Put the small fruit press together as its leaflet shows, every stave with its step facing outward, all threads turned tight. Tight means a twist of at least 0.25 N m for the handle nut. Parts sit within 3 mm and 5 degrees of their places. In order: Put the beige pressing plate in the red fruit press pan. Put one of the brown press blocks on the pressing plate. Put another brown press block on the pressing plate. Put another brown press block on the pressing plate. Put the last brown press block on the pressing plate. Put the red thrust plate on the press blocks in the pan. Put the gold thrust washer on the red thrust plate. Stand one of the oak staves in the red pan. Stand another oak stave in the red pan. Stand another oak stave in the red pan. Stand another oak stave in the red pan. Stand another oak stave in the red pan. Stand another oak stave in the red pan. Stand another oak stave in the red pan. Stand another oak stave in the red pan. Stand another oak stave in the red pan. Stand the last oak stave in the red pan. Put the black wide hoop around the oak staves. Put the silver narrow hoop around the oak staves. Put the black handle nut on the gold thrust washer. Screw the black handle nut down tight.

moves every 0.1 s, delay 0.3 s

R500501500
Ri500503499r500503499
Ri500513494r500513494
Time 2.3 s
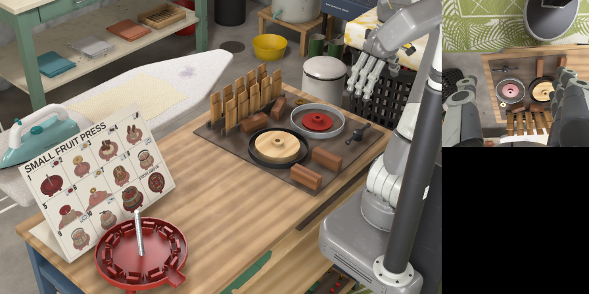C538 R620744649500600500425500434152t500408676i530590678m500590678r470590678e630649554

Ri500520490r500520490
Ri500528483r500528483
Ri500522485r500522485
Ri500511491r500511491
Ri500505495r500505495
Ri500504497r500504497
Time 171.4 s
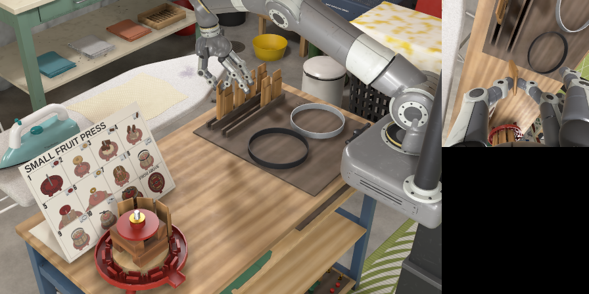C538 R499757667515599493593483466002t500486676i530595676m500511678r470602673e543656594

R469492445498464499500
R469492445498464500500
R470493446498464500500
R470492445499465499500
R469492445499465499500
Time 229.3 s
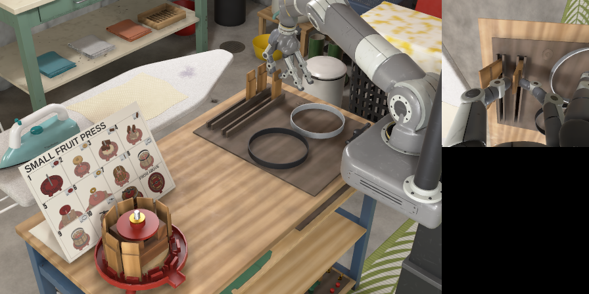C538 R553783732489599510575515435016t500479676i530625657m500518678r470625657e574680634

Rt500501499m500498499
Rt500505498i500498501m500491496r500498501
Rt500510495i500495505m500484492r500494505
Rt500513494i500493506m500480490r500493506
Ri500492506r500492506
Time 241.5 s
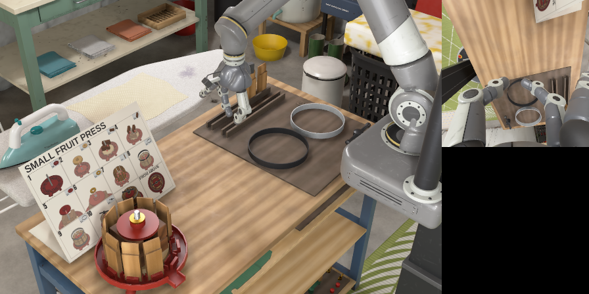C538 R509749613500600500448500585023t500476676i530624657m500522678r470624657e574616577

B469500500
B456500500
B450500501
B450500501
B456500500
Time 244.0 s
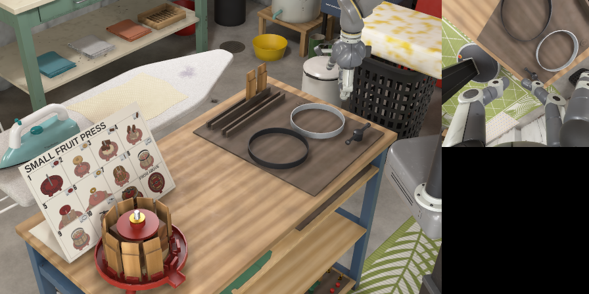C538 R598749646500600500508500600023t500476676i530624657m500522678r470624657e628616578

R499501500 B500500452
B500500461
B500500470
R499501499 B500500480
B500500490
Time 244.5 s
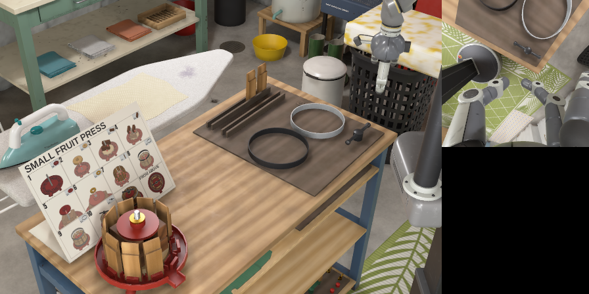C538 R627749655500600500529500596023t500476676i530624657m500522678r470624657e643616582

R498501500 B502500501
R499501500 B504500513
B507500525
R499501500500499500500 B511501535
B515501544
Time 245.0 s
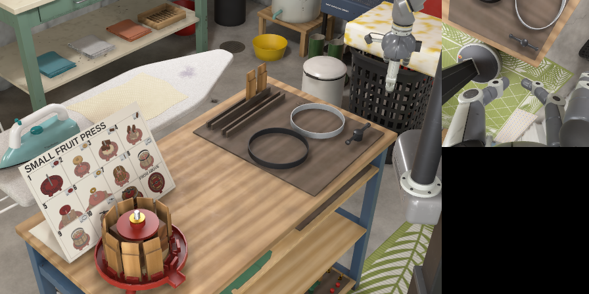C538 R633749656500600500533500594023t500476676i530624657m500522678r470624657e647616583

B517501552
B519501560
B521502567
R499501499 B523502572
B524502573
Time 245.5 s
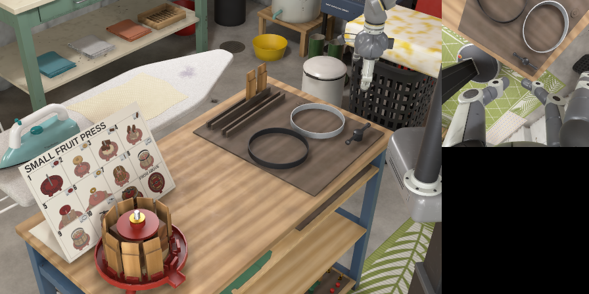C538 R611749659500600500517500599023t500476676i530624657m500522678r470624657e638616588

B525502574
B525502576
B525502575
B524502572
B522502567
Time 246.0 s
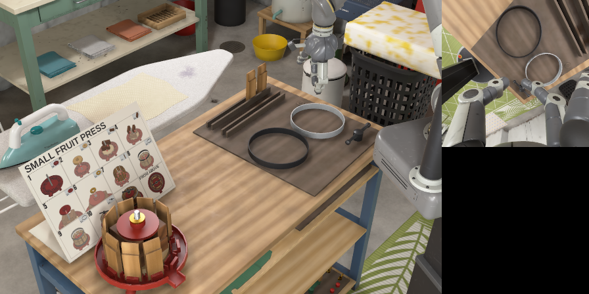C538 R575749655500600500491500600023t500476676i530624657m500522678r470624657e618616594

B519502561
B517501554
B515501545
R501501501 B512501537
B508501527
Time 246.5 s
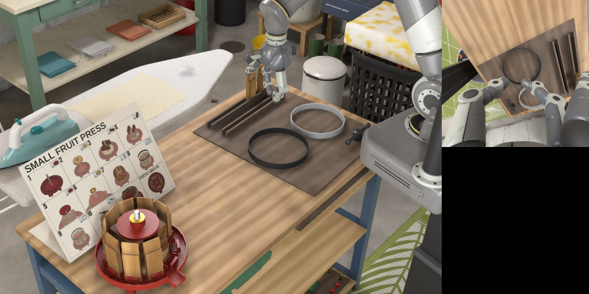C538 R538749641500600500463500593023t500476676i530624657m500522678r470624657e598616595

B505501516
R501500501
hold
hold
hold
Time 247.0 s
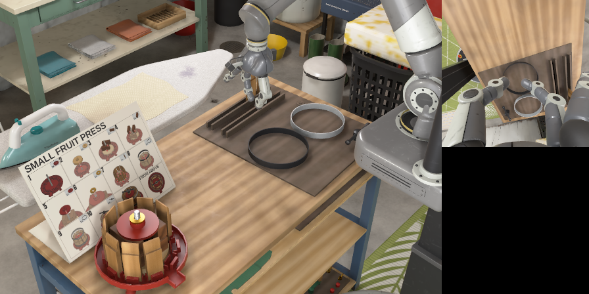C538 R525749633500600500453500588023t500476676i530624657m500522678r470624657e588616593

hold
hold
hold
R500502504500504500500 B500500500
R500503510500508500500
R500505520499515500500
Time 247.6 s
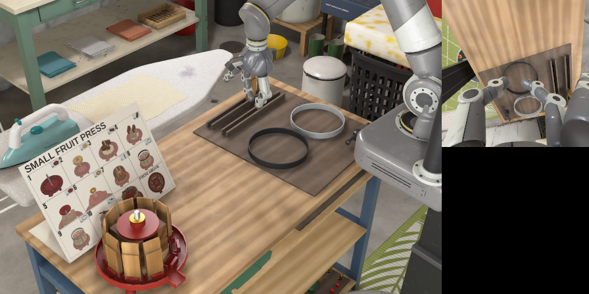C538 R525749634500600500453500588023t500476676i530624657m500522678r470624657e588616593

R500507529498523500500
R501510540498532500500
R501512548498539500500
R501513553498543500500
R501513556498545500500
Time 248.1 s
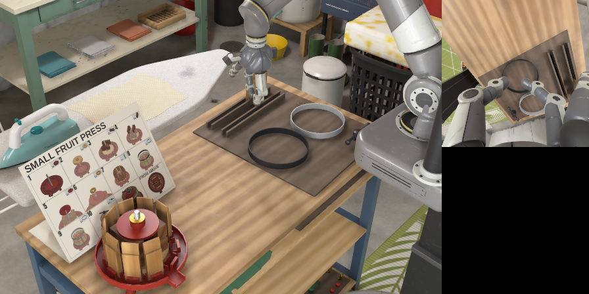C538 R526751642500600498475502597023t500476676i530624657m500522678r470624657e586619597

R501513556499545501500
R501513556499545502500
R502513555499545503500
R502514556500545503500
R501514556500545502500
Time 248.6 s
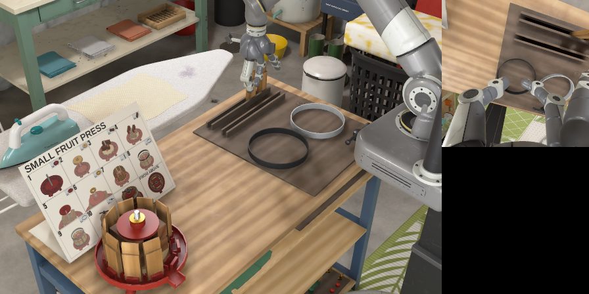C538 R526758671498600494555506584023t500476676i530624657m500522678r470624657e577632610

R501513555500545503500
R501513555501545503500
R501513555502545503500
R500513550502542503500
R500512544502536502500
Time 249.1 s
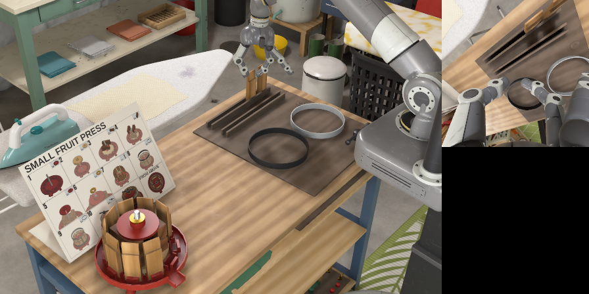C538 R528764702490599497599510511023t500476676i530624657m500522678r470624657e571651624

R500513534503528502500
R500516523503519501500
R500515512502510501500
R500512505
hold
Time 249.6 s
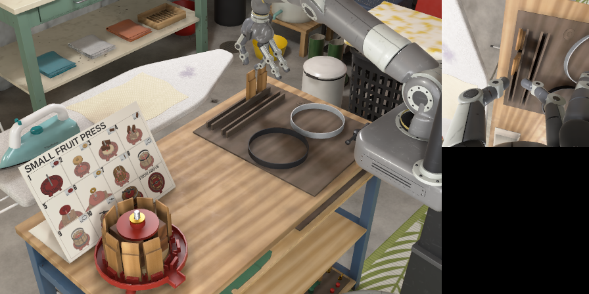C538 R528771727489599507580513442023t500476676i530624657m500522678r470624657e569673634

R500502500
hold
hold
hold
R500505500
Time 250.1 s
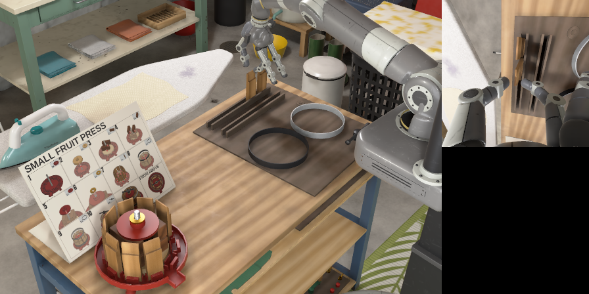C538 R528776731489599510574515435023t500476676i530624657m500522678r470624657e570678636

R500510500
R500516500
R500518500t500504500m500496500
R500515500t500505500m500495500
R500511500t500505500m500495500
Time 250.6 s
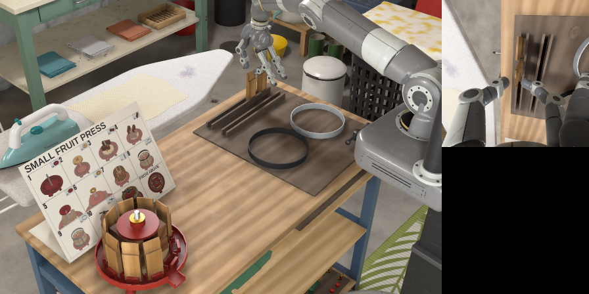C538 R528779731489599510575515435023t500476676i530624657m500522678r470624657e569679636

R500506500t500505500m500495500
Rt500505500m500495500
Rt500505500m500495500
Rt500505500m500495500
Rt500501500m500499500
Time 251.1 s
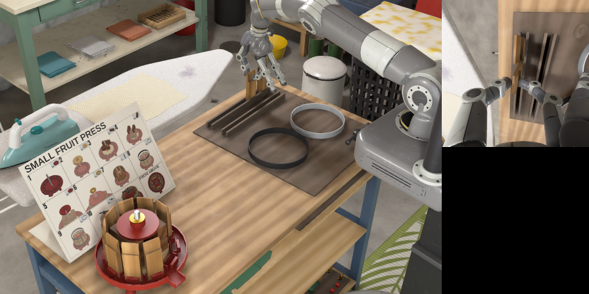C538 R528784731489599510575515435011t500481676i530624657m500516678r470624657e569683637

Rt500504498i500499501m500492496r500498502
Rt500509496i500495504m500484493r500493506
Rt500513494i500491507m500479490
Ri500492507m500481491r500492506
Rt500513494i500492506m500481491r500492506
